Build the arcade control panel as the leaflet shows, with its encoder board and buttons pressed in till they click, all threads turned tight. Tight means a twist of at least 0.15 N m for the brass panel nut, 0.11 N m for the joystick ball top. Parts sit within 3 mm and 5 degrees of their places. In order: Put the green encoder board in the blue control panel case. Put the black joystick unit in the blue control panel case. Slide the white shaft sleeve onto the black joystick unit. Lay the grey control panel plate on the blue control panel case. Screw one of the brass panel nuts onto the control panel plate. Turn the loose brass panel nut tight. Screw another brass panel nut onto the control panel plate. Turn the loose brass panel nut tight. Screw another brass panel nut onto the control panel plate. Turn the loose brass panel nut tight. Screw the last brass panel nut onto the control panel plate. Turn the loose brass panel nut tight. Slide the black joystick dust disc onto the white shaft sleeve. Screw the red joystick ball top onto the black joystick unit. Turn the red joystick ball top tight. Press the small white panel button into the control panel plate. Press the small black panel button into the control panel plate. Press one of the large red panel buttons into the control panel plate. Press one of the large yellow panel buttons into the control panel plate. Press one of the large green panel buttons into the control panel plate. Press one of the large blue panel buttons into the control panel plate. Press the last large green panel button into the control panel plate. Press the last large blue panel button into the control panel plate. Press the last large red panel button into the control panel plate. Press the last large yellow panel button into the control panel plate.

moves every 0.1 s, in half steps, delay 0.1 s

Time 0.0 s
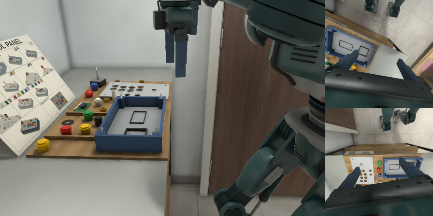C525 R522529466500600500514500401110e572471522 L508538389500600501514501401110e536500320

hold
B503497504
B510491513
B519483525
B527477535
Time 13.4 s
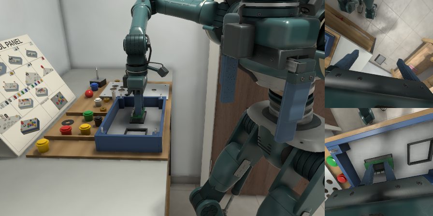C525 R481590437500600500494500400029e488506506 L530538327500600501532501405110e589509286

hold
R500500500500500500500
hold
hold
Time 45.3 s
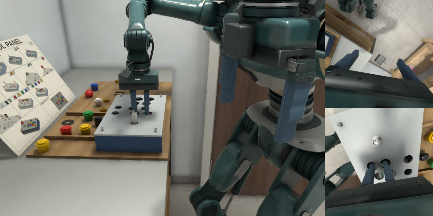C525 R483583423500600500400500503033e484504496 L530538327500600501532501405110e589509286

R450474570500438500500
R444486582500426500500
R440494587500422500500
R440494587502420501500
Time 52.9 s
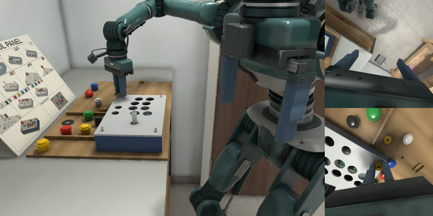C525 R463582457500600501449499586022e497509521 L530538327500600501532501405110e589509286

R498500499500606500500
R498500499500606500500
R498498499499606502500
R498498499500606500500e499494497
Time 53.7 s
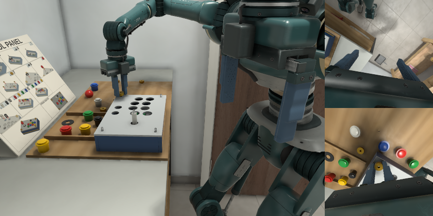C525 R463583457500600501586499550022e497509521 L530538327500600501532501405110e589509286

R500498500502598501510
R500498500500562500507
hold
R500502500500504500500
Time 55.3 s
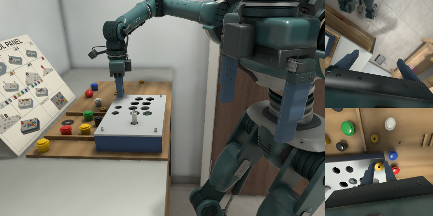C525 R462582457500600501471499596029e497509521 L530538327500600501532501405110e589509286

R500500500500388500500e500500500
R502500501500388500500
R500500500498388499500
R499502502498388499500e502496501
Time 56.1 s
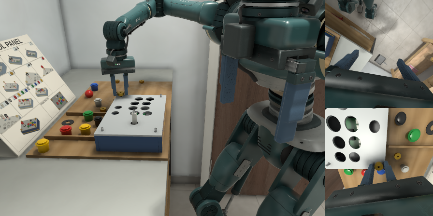C525 R463582457500600501407500462029e497510521 L530538327500600501532501405110e589509286

R500500500500388500500e500498500
R500498500500388500500
R500500500500386500500
R500502500500388500500e500500500
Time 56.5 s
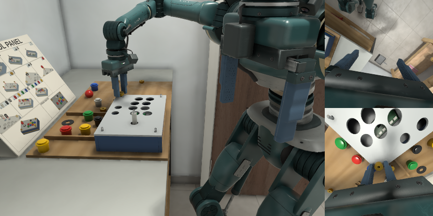C525 R463582457500600501466501406029e497510521 L530538327500600501532501405110e589509286

R500500500500388500500
R500498500500388500500
R500500500500396500500
R500502500500434500500e500496500
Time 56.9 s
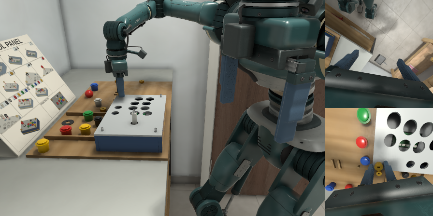C525 R463582457500600501547501412029e497510521 L530538327500600501532501405110e589509286

R500500500500476500500
hold
hold
R500500500500500500484
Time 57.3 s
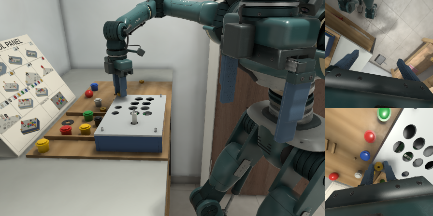C525 R463582457500600501563501423029e497510521 L530538327500600501532501405110e589509286

hold
hold
R500500500
R500500500500508500500
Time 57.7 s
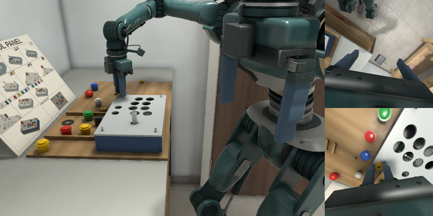C525 R463582457500600501563501423023e497510521 L530538327500600501532501405110e589509286

R500500500500546500500
R500500500500588500500
R500500500500608500500
R500500500500612500500e499496497
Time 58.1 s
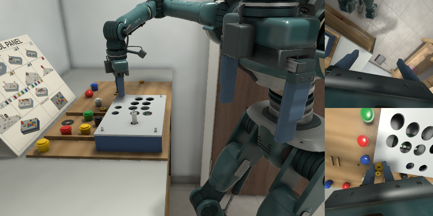C525 R463582457500600501515501401023e497510521 L530538327500600501532501405110e589509286

R500500500500612500500
R500500500500612500500
R500500500500614500500
R500500500500614500500e499494497
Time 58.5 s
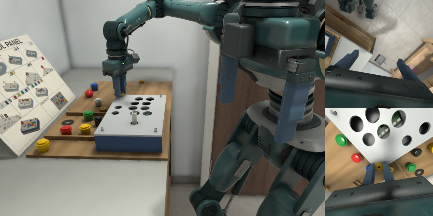C525 R463582457500600501436501423023e497510521 L530538327500600501532501405110e589509286

R500500500500612500500
R500500500500612500500
R500500500500612500500
R500500500500612500500e499496497
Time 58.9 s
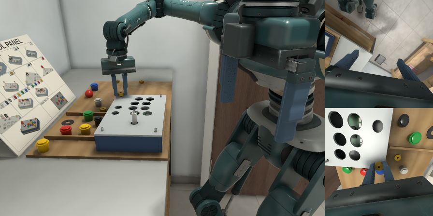C525 R463582457500600501400500495023e497510521 L530538327500600501532501405110e589509286

R500500500500612500500
R498500499500614500500
R498500499500614500500
R498500499500612500500e499494497
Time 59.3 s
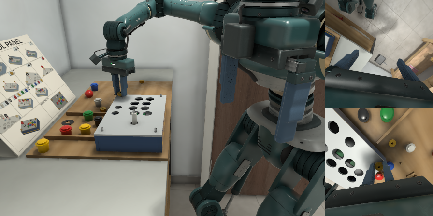C525 R463582457500600501430499571023e497509521 L530538327500600501532501405110e589509286

R500500500500612500500
R500500500500612500500
R498502499500612500500
R498502499500614500500
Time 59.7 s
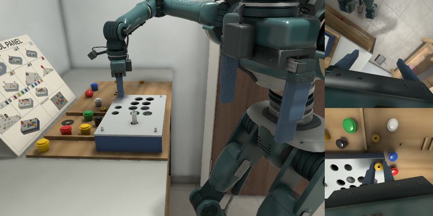C525 R463582457500600501505499600023e497509521 L530538327500600501532501405110e589509286

R498502499500614500500e499494497
R500502500500612500500
R500502500500612500500
R500502500500614500500
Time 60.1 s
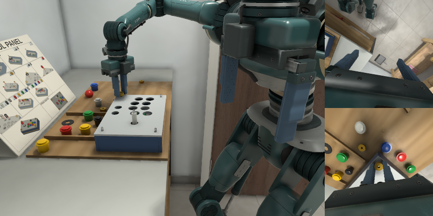C525 R463582457500600501578500563023e497509521 L530538327500600501532501405110e589509286

R500502500500614500500e500496500
R500502500500604500510
R500502500501564498506
R500500500500524500500
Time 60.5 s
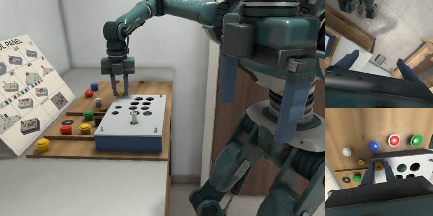C525 R463583457500600501600500498030e497508521 L530538327500600501532501405110e589509286

hold
R500498500500492500500
R500500500500452500500
R500500500500412500500e499496497
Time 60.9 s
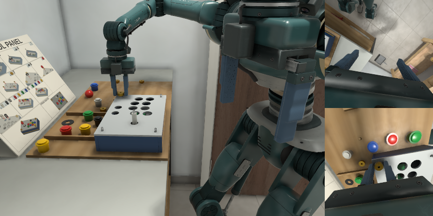C525 R463583457500600501599500510029e497509521 L530538327500600501532501405110e589509286

R500500500500392500500
R498500499500388500500
R500502500500386500500
R500500500500386500500e500500500
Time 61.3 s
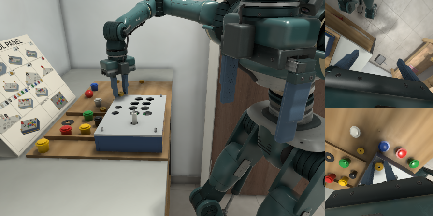C525 R463583457500600501560499580029e497509521 L530538327500600501532501405110e589509286

R500500500500388500500
R500500500500388500500
R500500500500388500500
R500500500500388500500e499496497
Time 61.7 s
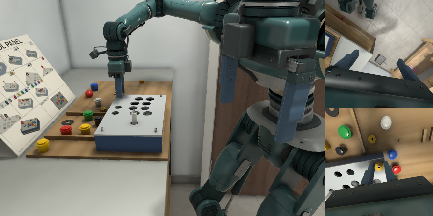C525 R463583457500600501481499598029e497509521 L530538327500600501532501405110e589509286

R500500500500388500500
R500498500500388500500
R500500500500388500500
R500500500500386500500e500500500
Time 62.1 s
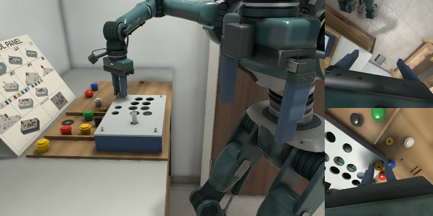C525 R463583457500600501415499552029e497509521 L530538327500600501532501405110e589509286

R500500500500386500500
R500500500500388500500
R499502502500388500500e500502500
R499500502500388500500
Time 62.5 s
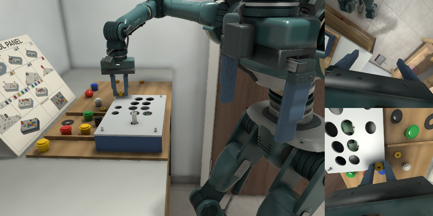C525 R463583457500600501404500471029e497510521 L530538327500600501532501405110e589509286

R500498500500388500500
R500500500500388500500e499498497
R500500500500388500500
R500500500500388500500
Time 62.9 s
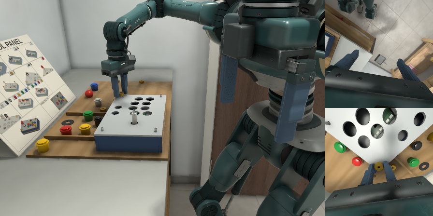C525 R462583457500600501457500410029e497510521 L530538327500600501532501405110e589509286

R500500500500388500500
R500500500500388500500e499494497
R500500500500388500500
R500500500500394500500
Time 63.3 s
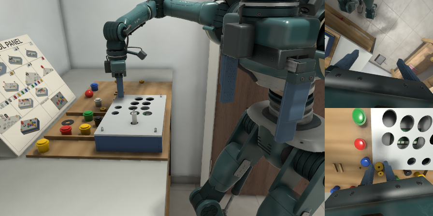C525 R462582457500600500539501408029e497509521 L530538327500600501532501405110e589509286

R500502500500434500500
R500500500500476500500
hold
hold
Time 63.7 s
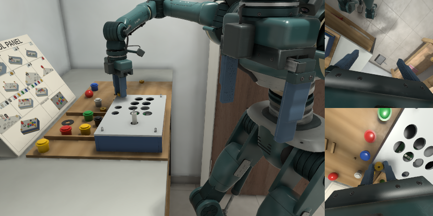C525 R463583457500600500564500423029e497510521 L530538327500600501532501405110e589509286

R500500500500500500484
hold
hold
hold
R500500500500508500500
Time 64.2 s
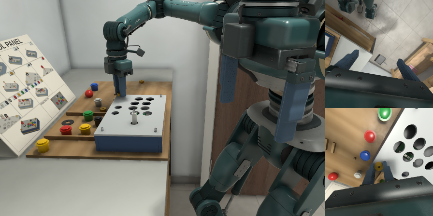C525 R463583457500600500564500423022e497510521 L530538327500600501532501405110e589509286

R500500500500544500500
R500500500500582500500
R500500500500600500500e499494497
R500500500501604498500
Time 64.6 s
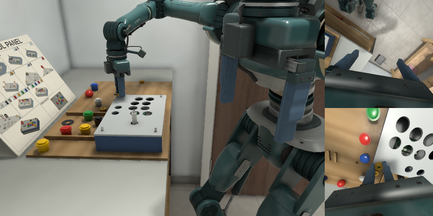C525 R463583457500600500528500404022e497510521 L530538327500600501532501405110e589509286

R500500500501604498500
R500500500500604500500
R500500500500606500500
R500500500500606500500e499494497
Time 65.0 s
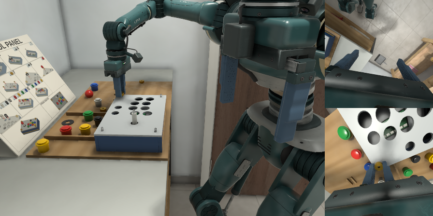C525 R463583457500600501453501412022e497510521 L530538327500600501532501405110e589509286

R501500498500604500500
R501500498500604500500
R501500498500604500500
R501500498500604500500
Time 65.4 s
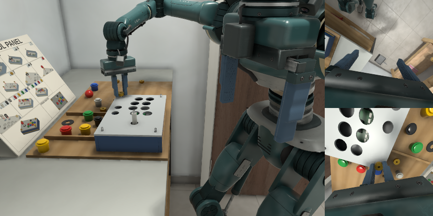C525 R463583457500600500404500470022e497510521 L530538327500600501532501405110e589509286

R500500500500604500500e499494497
R498500499500606500500
R499500497500606500500
R499500497500604500500
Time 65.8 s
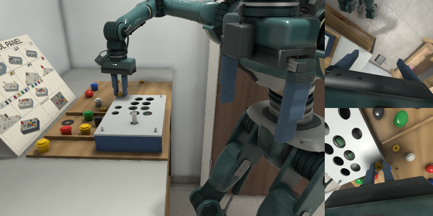C525 R463583457500600501411499546022e497509521 L530538327500600501532501405110e589509286

R498500499498604499500e499498497
R498500499498604499500
R498502499500604500500
R498502499500606500500
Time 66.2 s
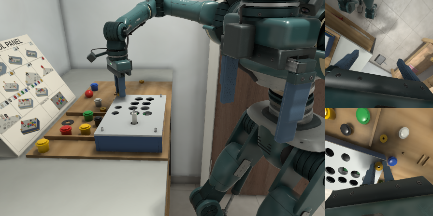C525 R463583457500600500469500595022e497509521 L530538327500600501532501405110e589509286

R500502500500604500500e499496497
R500502500500604500500
R501502498500606500500
R501502498500604500500
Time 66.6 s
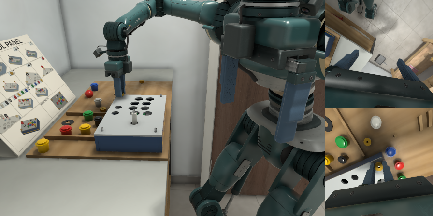C525 R462583457499600501545499589021e497509521 L530538327500600501532501405110e589509286

R501502498500604500500e500496500
R501502498498604499500
R501502498498604499500
R501502498498598499510
